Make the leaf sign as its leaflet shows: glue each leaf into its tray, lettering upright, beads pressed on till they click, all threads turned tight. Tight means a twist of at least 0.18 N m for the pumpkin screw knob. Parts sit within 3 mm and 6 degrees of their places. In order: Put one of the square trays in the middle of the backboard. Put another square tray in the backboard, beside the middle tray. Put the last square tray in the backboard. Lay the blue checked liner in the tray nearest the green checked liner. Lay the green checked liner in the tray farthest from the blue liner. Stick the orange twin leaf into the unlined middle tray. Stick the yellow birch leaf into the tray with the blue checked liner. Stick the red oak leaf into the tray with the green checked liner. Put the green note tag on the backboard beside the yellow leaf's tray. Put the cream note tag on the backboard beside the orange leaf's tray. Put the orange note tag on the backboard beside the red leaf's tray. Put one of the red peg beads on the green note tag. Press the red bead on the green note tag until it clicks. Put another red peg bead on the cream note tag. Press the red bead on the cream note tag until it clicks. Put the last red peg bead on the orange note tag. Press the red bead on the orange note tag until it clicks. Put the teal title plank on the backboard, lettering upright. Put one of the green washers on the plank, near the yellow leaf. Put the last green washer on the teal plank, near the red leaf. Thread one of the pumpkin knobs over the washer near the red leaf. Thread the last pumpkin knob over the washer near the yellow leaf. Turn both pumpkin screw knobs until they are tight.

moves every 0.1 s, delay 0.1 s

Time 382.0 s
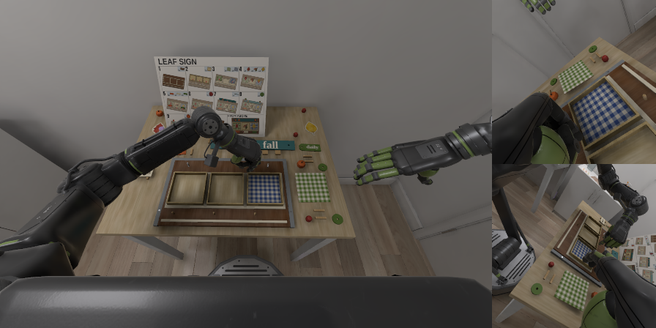C556 R590607307501600500400501502096t515466609i521626611m504627612r488625610l471619591e634553239 L501632334500600500400500500000t521456581i518452624m506456574r490460566l478461560e414595297 E500556

R486514508503499500500t500512509i500487510m500487510r500488509l502492508 L479493494
R477522514504499500500t500511507i500494504m500494504r500494504 L467490490
R471529518505499500500t500505503i500499500m500499500r500497502l500498502 L458486487
R468532520506500501500t500497498i500498501m500499500 L453485486
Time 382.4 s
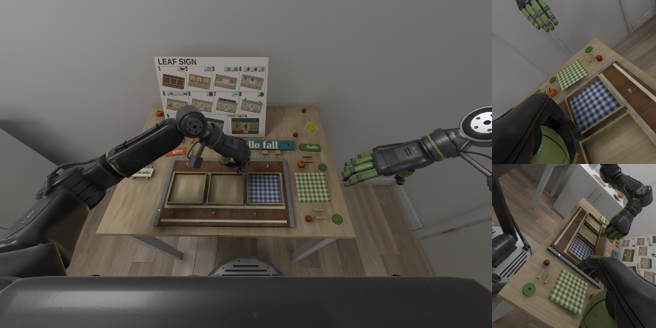C556 R582616313501600505400501501096t515478618i521617617m504618618r488616616l472613596e633553247 L488628330500600500400500500000t521456581i518452624m506456574r490460566l478461560e403592292 E500556

R468533521506500501500t500493496m500497502e495500535 L452485486
R468534521506499501500t500499500i500498502e492501538 L451485486
R468534521506499501500t500504502e490502539 L452485486499500501500
R469534521506499501500 L452486485
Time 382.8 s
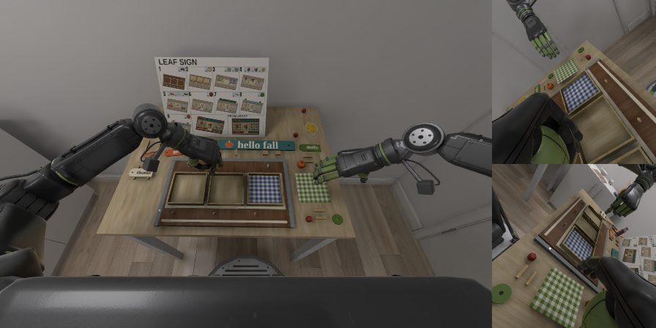C556 R568631323500599513400500500096t515476617i521615619m504615620r488615617l472613596e630553264 L467622324500600500400500499000t521456581i518452624m506456574r490460566l478461560e387586280 E500556

R472531519506499501500t500503501i500498501m500499501 L452485485
R481526512504500501500t500499500i500499500m500500501 L452485486
R490520506503500501500t500501500m500501500 L452485486
R496510502m500500499 L453485485
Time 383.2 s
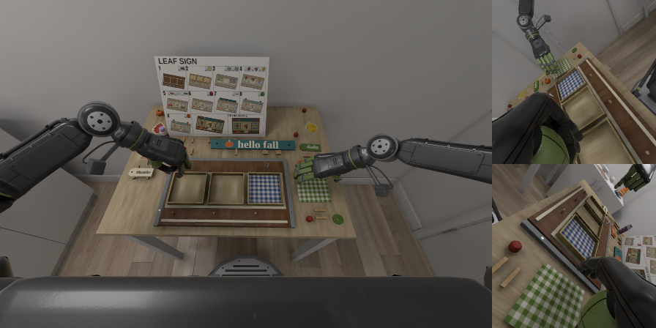C556 R560643329499598518400499499096t515478618i521613619m504615621r488615617l472613596e625558274 L446615318500600500400500499000t521456581i518452624m506456574r490460566l478461560e374575264 E500556

L453485485
R500499500i500501500 L453485486
L454485486
L456486487
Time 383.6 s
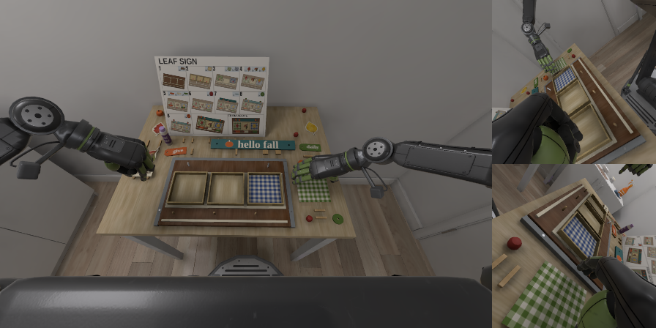C556 R559644330498598519400499499096t515480618i521615619m504615620r488615617l472613596e625558275 L423608312500600500400500499000t521456581i518452624m506456574r490460566l478461560e367561249 E500556

L460487489
L470491491
R501499499 L480493493
L491496496
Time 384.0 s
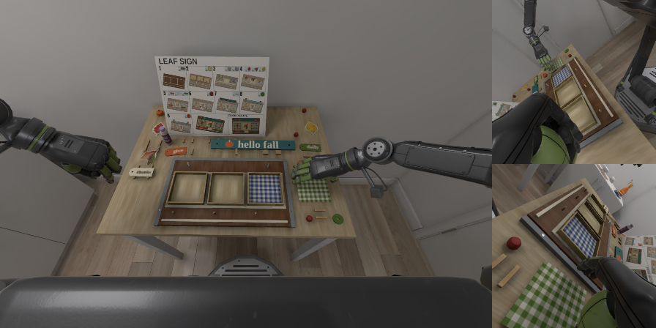C556 R559644330498598519400499499096t515480618i521615619m504615620r488615617l472613596e625558275 L411604309500600500400500499000t521456581i518452624m506456574r490460566l478461560e366550241 E500556

hold
hold
hold
hold
L501499498
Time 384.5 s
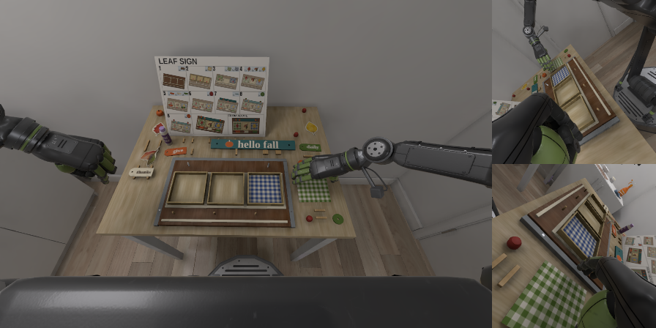C556 R559644330499598519400499499096t515480618i521615619m504615620r488615617l472613596e625558275 L411604308500600500400500499000t521456581i518452624m506456574r490460566l478461560e366550241 E500556

R501498499 L502499498
hold
hold
hold
R500508500500501500500
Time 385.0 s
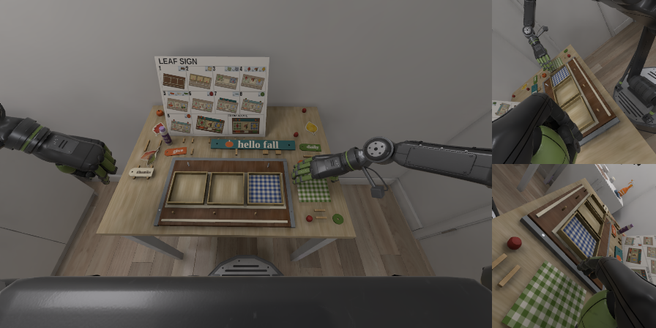C556 R560644330498598519400499499096t515480618i521615619m504615620r488615617l472613596e625558275 L411604308499600500400499499000t521456581i518452624m506456574r490460566l478461560e366550241 E500556

R500516500
R500517500
R500514499
R501510499
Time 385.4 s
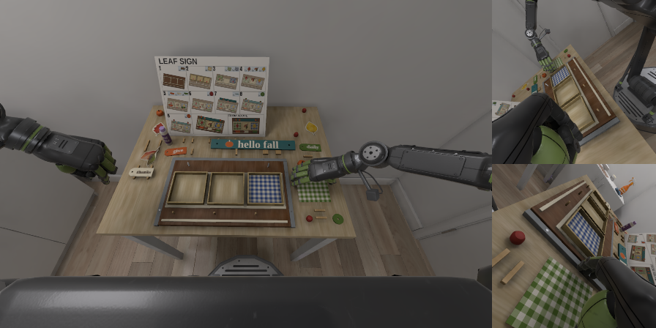C556 R560650330499598519400499500096t515480618i521615619m504615620r488615617l472613596e624562277 L411604308499600499400499499000t521456581i518452624m506456574r490460566l478461560e366550241 E500556

R501506498
R500502499
hold
hold
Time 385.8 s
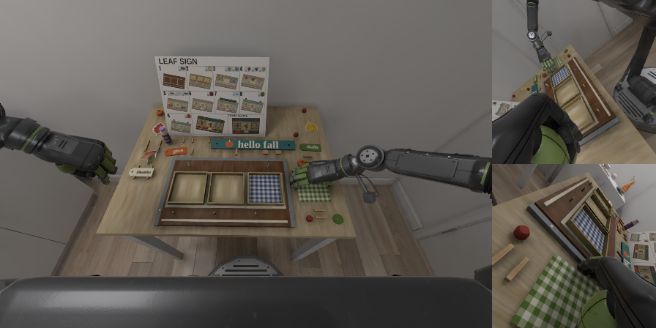C556 R560652330499598519400499500096t515479618i521615619m504615620r488615617l472613596e624562278 L411604308500600500400500499000t521456581i518452624m506456574r490460566l478461560e366550241 E500556

R501502499t501500501
R501503499
Ri501499500
Rm500500501
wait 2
R501499499t500502500e500497501
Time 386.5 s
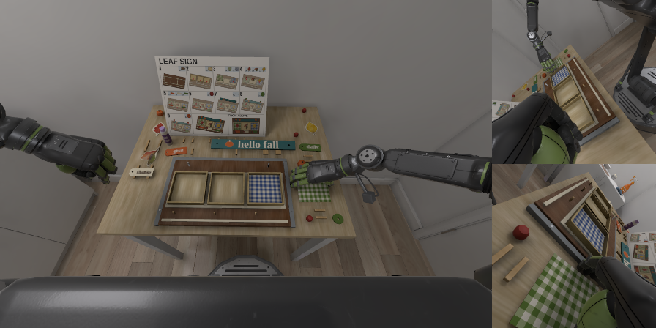C556 R559652331499598519400499500096t515478618i521614619m504615620r488615617l472613596e624563278 L411604308500600500400500499000t521456581i518452624m506456574r490460566l478461560e366550241 E500556

R501495499m500501500e500495501
R500495500
hold
Rt500499500i499500500
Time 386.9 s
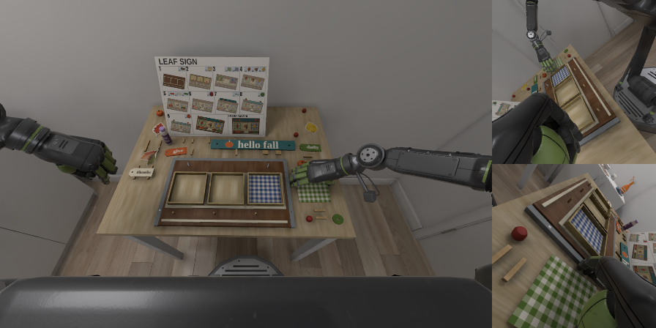C556 R559651330499598519400499500096t515480618i521614619m504615620r488615617l472613596e623561278 L411605308499600500400499499000t521456581i518452624m506456574r490460566l478461560e366550241 E500556

Rm500499500
Rt499500500i500498501m500497502
Rt500507503
Rt501511505i501498502m500497502
Rt501505503i500497502m500496502
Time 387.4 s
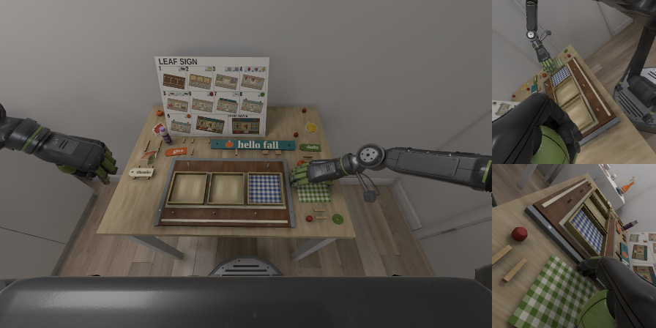C556 R559651330499598519400499500096t515485621i521612620m504612622r488615617l472613596e623561278 L411605308499600500400499499000t521456581i518452624m506456574r490460566l478461560e366550241 E500556

Rt501502501m500496502
Rt500498500m500495502
Rt499497499i500497501m500495501
Rm500494501
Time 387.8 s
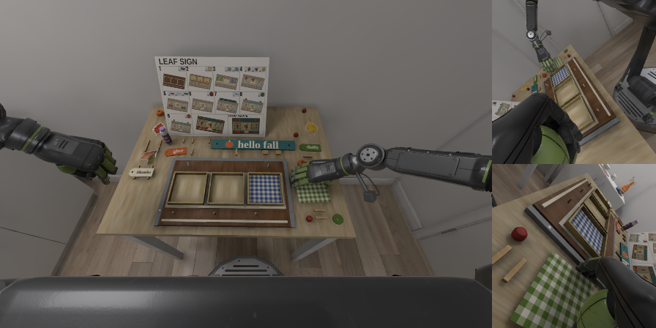C556 R559651330499598519400499500096t516484621i521609622m504608624r488615617l472613596e623561278 L411605308499600500400499499000t521456581i518452624m506456574r490460566l478461560e366550241 E500556

Rt499501500i500497501m500494501
Ri500497501m500494501
Rm500495501
hold
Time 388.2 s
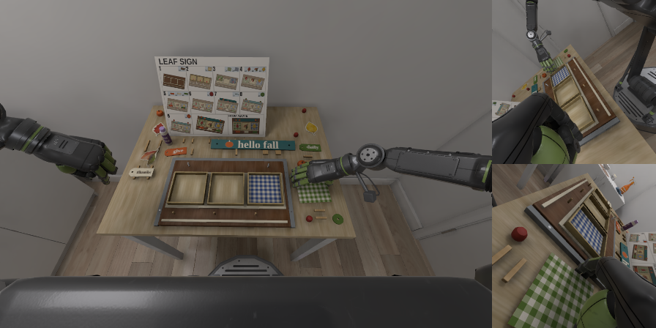C556 R559651330499598519400499500096t515482620i521606623m504605625r488615617l472613596e623561278 L411604308500600500400500499000t521456581i518452624m506456574r490460566l478461560e366550241 E500556

hold
R501494499
R501487499
R500477499
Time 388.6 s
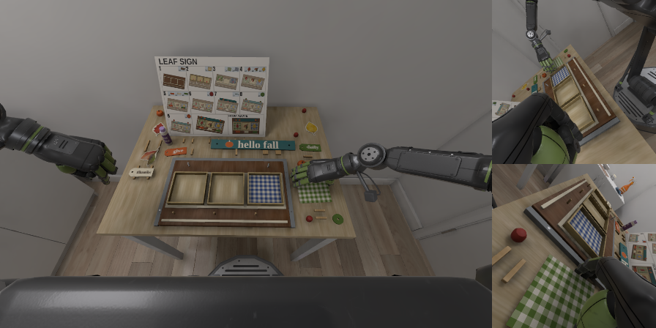C556 R559649330499598519400499500096t515482620i521606623m504605625r488615617l472613596e624560277 L411605308499600500400499499000t521456581i518452624m506456574r490460566l478461560e366550241 E500556

R499468499
R494465499
R487467499501500500500e501485500
R474478498502500500500e495486511
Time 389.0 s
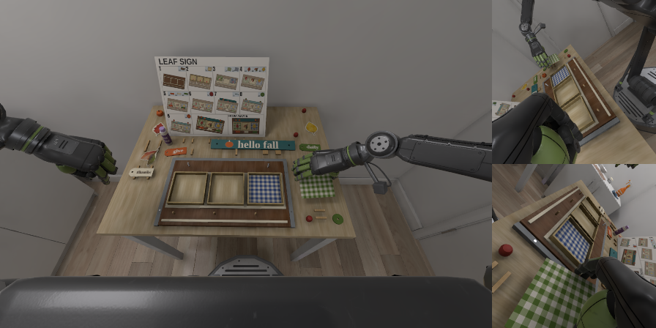C556 R556635330499598520400499500096t515482620i521605623m504605625r488615617l472613596e626554274 L411604308499600500400499499000t521456581i518452624m506456574r490460566l478461560e366550241 E500556

R461489498503500499500
R452495497503501499500
R448498497503501500500
R447499496504500500500e474500534
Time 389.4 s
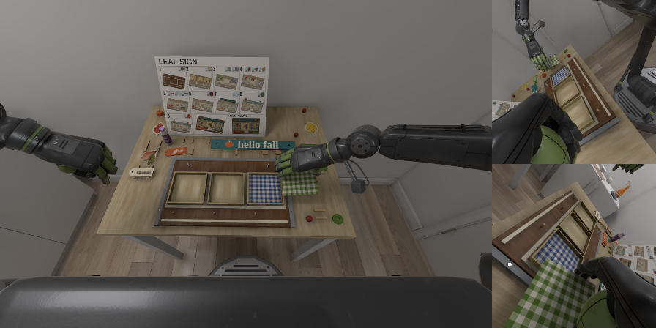C556 R537632330500597524400500500096t515482620i521605623m504605625r488615617l472613596e618550287 L411604308499600499400499499000t521456581i518452624m506456574r490460566l478461560e366550241 E500556

R447499496504500500500e471509533
R447499496504501500500
R447498497504501500500
R448499497504501500500
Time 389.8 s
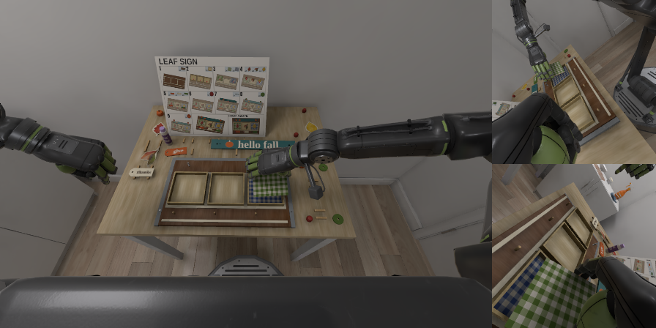C556 R513632329501596529400501501096t515482620i521605623m504605625r488615617l472613596e604556301 L411604308499600500400499499000t521456581i518452624m506456574r490460566l478461560e366550241 E500556

R448499497504501500500
R447499497504501500500
R448499497504501500500e451514521
R448499497504500500500e451513517
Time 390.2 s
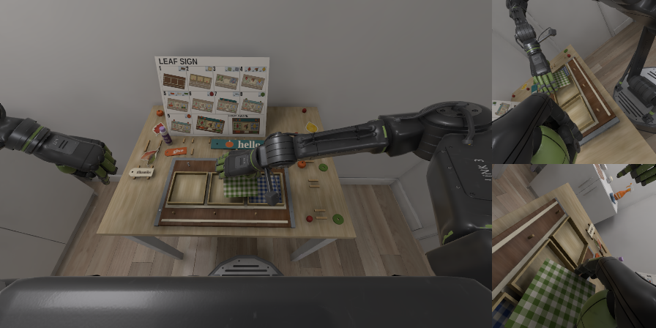C556 R489632328503594534400502502096t515482620i521605623m504605625r488615617l472613596e584564311 L411604308499600500400499499000t521456581i518452624m506456574r490460566l478461560e367550241 E500556

R448499497504500500500e449513513
R448499496504501500500e447510510
R448499497505500500500
R450499497504500500500
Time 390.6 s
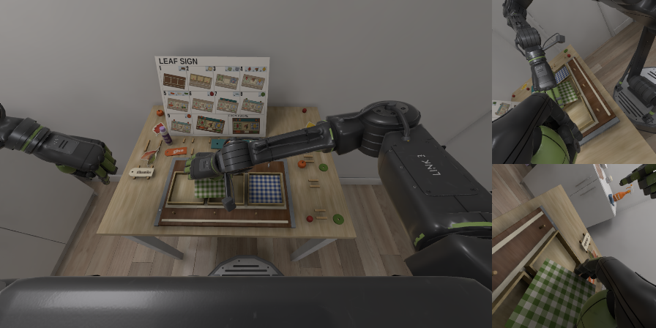C556 R466632327504592540400503503096t515482620i521605623m504605625r488615617l472613596e561568315 L411604308499600499400499499000t521456581i518452624m506456574r490460566l478461560e367550241 E500556

R455500497504500500500
R470506498503500500500e468514495
R486511498e484521493
R496508499e494516495
